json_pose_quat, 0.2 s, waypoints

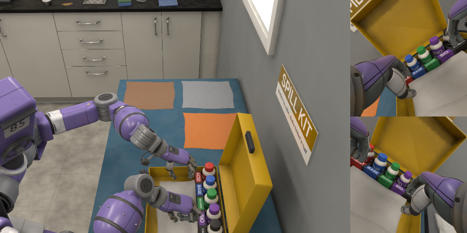R 661 -87 886, 14 0 -99, 99 0 14, 41, tips 15 19 124, 24 75 126, 6 75 125, -10 40 66. L 661 95 885, 15 0 -99, -99 0 -15, 41, tips 15 -19 125, 21 -75 125, 4 -75 126, -13 -75 122. Base. Camera 626 -761 1838, 1 78 -62, 100 -1 0
{"right": {"position": [0.661, -0.087, 0.886], "rotation": [0.049, 0.704, 0.706, 0.053], "gripper": 0.041, "thumb": [0.015, 0.019, 0.124], "index": [0.024, 0.075, 0.126], "middle": [0.006, 0.075, 0.125], "ring": [-0.010, 0.040, 0.066]}, "left": {"position": [0.661, 0.095, 0.885], "rotation": [0.052, -0.706, 0.705, -0.051], "gripper": 0.041, "thumb": [0.015, -0.019, 0.125], "index": [0.021, -0.075, 0.125], "middle": [0.004, -0.075, 0.126], "ring": [-0.013, -0.075, 0.122]}, "base": [0.000, 0.000, 0.000]}

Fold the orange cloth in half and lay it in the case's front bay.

{"right": {"position": [0.653, -0.087, 0.902], "rotation": [0.035, 0.705, 0.707, 0.038], "ring": [-0.010, 0.040, 0.065]}, "left": {"position": [0.653, 0.096, 0.901], "rotation": [0.040, -0.706, 0.706, -0.039], "gripper": 0.042, "thumb": [0.015, -0.018, 0.125], "middle": [0.004, -0.075, 0.125]}}
